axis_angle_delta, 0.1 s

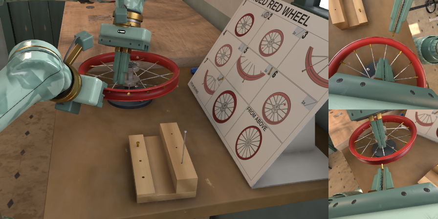R 526 69 76, 5 79 -61, 100 -7 -1, 5. L 543 167 80, -2 -42 -91, -100 6 0, 0. Base. Camera 806 -490 406, -19 84 -50, 97 24 3

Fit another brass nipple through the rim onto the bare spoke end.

right position: 0.2 0.1 -0.2; rotation: -0.02 -0.63 0.77 0.1; gripper: 0.0
left position: 0.0 -0.1 -0.1; rotation: 0.99 -0.11 0.00 1.3; gripper: 0.0
base: 0.0 0.0 0.0
